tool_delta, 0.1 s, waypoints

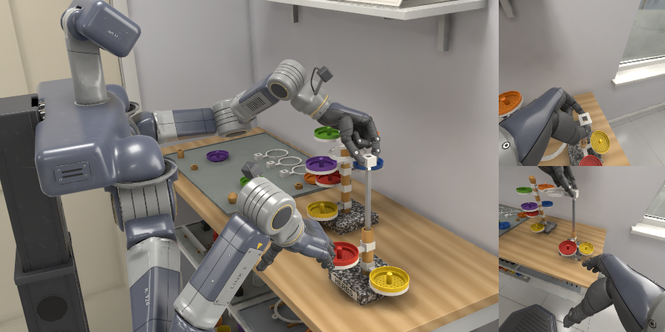R 38 559 921, -28 87 41, 90 8 43, 96, tips 15 -12 123, 21 106 124, 4 106 125, -13 107 122, -28 104 102. L 219 456 1142, 25 81 -52, -89 -1 -45, 9, tips 14 -30 124, 15 -63 125, 7 -45 63, -10 -43 56, -22 -42 51. Base. Camera 1631, -3 37 93, 100 7 0

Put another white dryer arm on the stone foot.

R501500500500500500500t500500500 L471499539501505501491t503482494i503517494r500501500l501501501 B500500500
